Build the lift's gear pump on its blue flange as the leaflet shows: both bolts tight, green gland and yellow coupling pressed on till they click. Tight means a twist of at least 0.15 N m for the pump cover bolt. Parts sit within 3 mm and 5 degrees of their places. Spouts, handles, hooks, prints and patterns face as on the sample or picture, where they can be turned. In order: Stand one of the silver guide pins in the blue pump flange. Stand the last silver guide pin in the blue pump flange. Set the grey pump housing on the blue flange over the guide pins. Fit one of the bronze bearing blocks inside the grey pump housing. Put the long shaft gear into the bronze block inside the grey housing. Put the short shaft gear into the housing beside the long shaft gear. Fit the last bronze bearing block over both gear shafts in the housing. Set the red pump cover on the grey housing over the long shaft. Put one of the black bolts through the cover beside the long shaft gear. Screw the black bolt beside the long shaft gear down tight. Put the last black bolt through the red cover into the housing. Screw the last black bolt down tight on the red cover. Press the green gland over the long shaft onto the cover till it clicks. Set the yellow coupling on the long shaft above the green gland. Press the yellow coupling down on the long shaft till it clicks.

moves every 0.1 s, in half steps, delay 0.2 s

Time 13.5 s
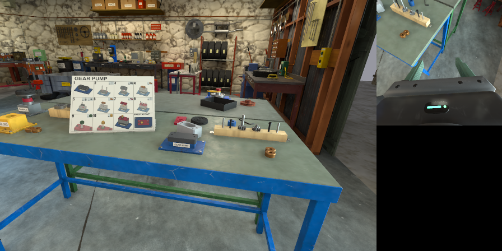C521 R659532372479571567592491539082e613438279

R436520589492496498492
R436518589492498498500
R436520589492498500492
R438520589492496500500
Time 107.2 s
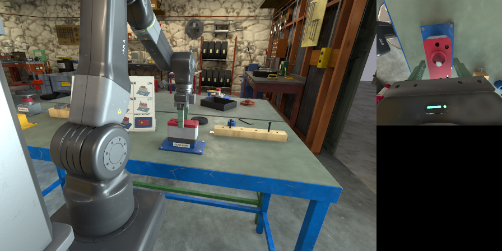C521 R494563426500600500518501598072e458443368

R508412502502492501496
R525428514500470500500
R544458527498448499491
R556490535498436499500
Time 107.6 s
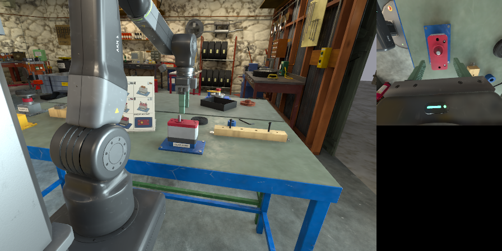C521 R495547427500600501513499599072e455440359

R559508538500434500495
R557516537500432500500
R558516535500432500496
R558516535501432498500
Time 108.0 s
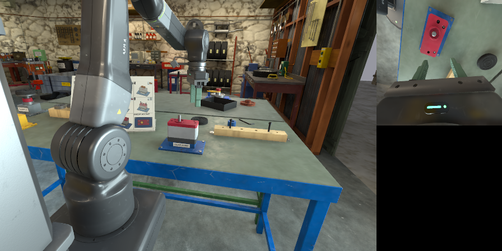C521 R507545435499600500467500595057e460442366

R558514535501432498495
R556514535501432498500
R556514535502432501495
R558514535502432501500
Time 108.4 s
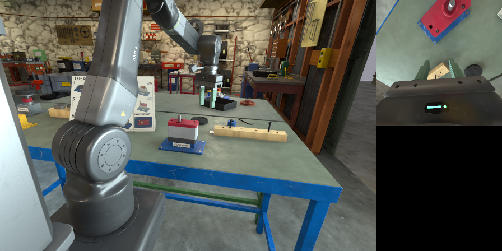C521 R520548443500600499426500567048e467447377

R558514535501432498496
R556516535501432498500
R556514535501432498495
R559514533500432500500
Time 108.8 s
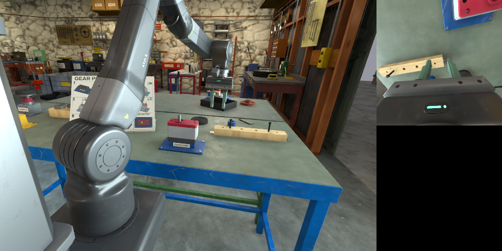C521 R532552451500600500403500522039e476453387

R556514535500432500496
R552522533503436499500
R547528530503442499500
R530534518501462498500
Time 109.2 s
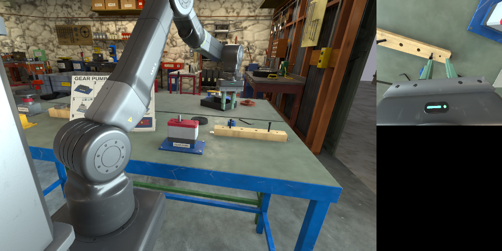C521 R545556458499600499404499473030e484461395

R513534506500482500500
R500522500
hold
hold
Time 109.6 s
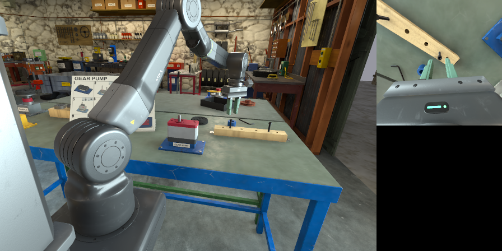C521 R551563462499600500413499451030e490468401

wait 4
R497496497
hold
hold
hold
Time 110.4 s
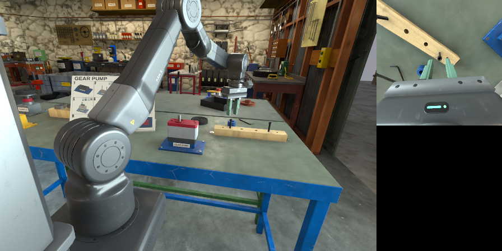C521 R550563462499600500413500451030e490468401

R496514499
R496530499
R496534499
R497528497
R497514497501500498500
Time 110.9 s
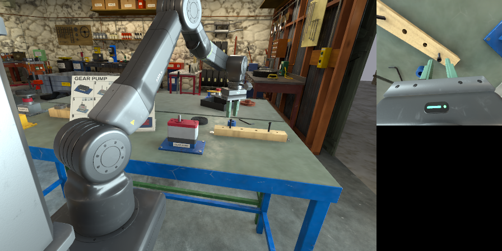C521 R550566462499600500413499451030e491469402

hold
R498496499
R498498499500500500470
hold
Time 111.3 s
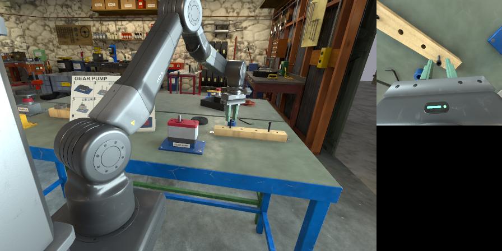C521 R550570462500600500413500451030e491470403

hold
hold
hold
hold
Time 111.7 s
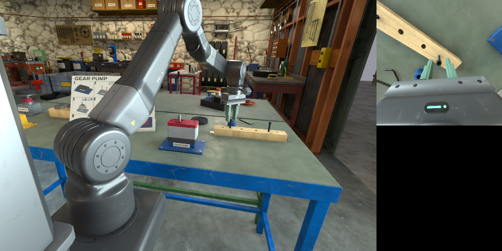C521 R550570462500600500413500451027e491470403

hold
hold
R498474499
R497444497500498500500
R490416493500492500500
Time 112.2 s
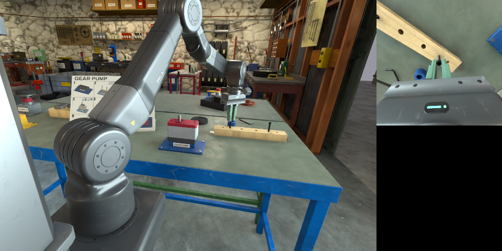C521 R550570462500600500413500451012e491470403

R478406489500482500500
R456422480500460500500
R433450468500440500500
R422470462500432500500
